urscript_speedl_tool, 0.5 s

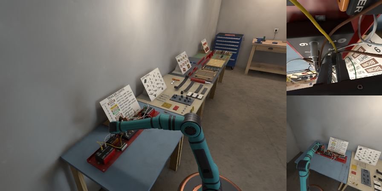R -176 969 1113, 21 69 69, -96 0 29, 11. Base. Camera 1859, -1 49 87, 100 1 0

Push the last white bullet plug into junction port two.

speedl(in_tool([-0.012, 0.002, -0.013, 0.00, 0.00, 0.00]), a=5)
rq_move(255)
set_base([0.000, 0.000, 0.000])
